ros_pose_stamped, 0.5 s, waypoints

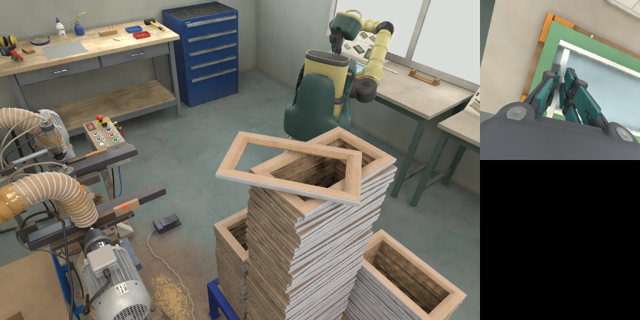R 791 246 97, 28 -10 -95, -32 -95 1, 10. Base. Camera -2038 -637 1153, 66 43 -62, 55 -84 0
pose: {position: {x: 0.7909, y: 0.2463, z: 0.0975}, orientation: {x: 0.976, y: -0.158, z: 0.148, w: 0.029}}
gripper: {position: 0.0104}
base: {forward: 0.0000, left: 0.0000, turn_left: 0.000}

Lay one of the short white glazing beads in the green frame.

pose: {position: {x: 0.7905, y: 0.2494, z: 0.0969}, orientation: {x: 0.974, y: -0.164, z: 0.151, w: 0.029}}
gripper: {position: 0.0000}
